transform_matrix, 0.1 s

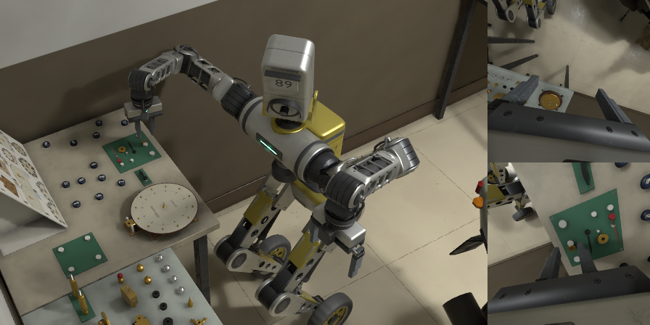R 299 -393 68, 3 1 -100, 97 -25 3, 33. L 325 466 334, 0 0 -100, 0 100 0, 110. Base. Camera 1021 1009 1469, -45 -55 -70, -78 62 1
right matrix: 0.250 0.968 0.032 0.299 0.968 -0.251 0.007 -0.393 0.015 0.029 -0.999 0.068; gripper: 0.033
left matrix: -1.000 -0.002 0.002 0.325 -0.002 1.000 -0.001 0.466 -0.002 -0.001 -1.000 0.334; gripper: 0.110
base: 0.000 0.000 0.000

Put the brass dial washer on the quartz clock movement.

right matrix: 0.267 0.964 0.005 0.297 0.964 -0.267 0.000 -0.415 0.001 0.005 -1.000 0.045
left matrix: -1.000 -0.002 0.002 0.325 -0.002 1.000 0.000 0.466 -0.002 0.000 -1.000 0.334
